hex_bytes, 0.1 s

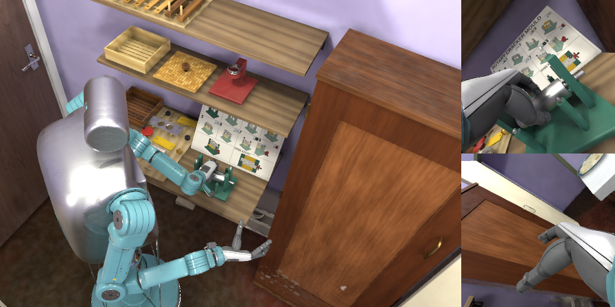R 178 1222 658, 52 -14 84, 83 31 -46, 96, tips 15 -12 123, 21 106 124, 4 106 125. L 34 1461 1076, 19 91 37, -36 42 -83, 42, tips 13 -18 124, 20 -74 126, 4 -75 125. Base. Camera 1534, 6 77 63, 100 -8 0

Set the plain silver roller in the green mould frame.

80080080080080080000080080080080080080080080080080080080080080080079B80C8448008007BD8018007BF801800800800
